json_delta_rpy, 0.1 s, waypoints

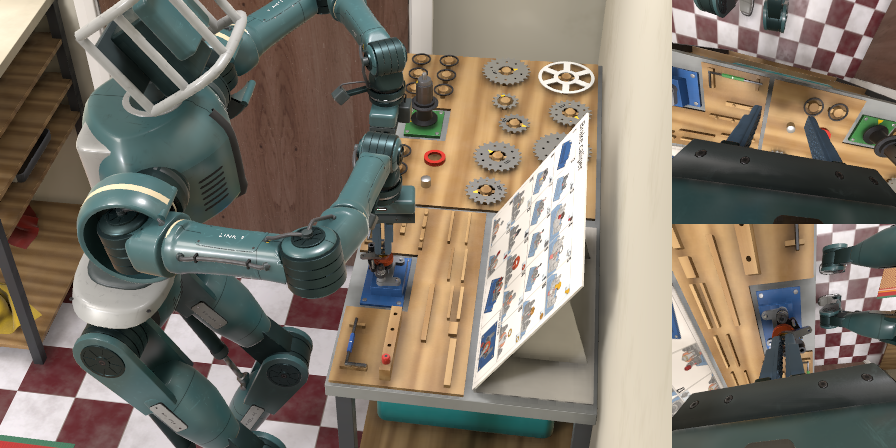R 401 -6 89, 0 0 -100, -99 -11 0, 6. L 376 232 112, 0 -1 -100, 1 100 -1, 61. Base. Camera 630 -1411 1428, -16 73 -67, 98 17 -5

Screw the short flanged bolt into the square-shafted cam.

{"right": {"position": {"x": -0.2, "y": -0.6, "z": 0.0}, "rotation": {"roll": 0.1, "pitch": -0.4, "yaw": -52.0}, "grip": 0.00}, "left": {"position": {"x": 0.4, "y": -0.2, "z": -0.3}}, "base": {"forward": -0.1, "left": -0.1, "turn_left": 0.0}}
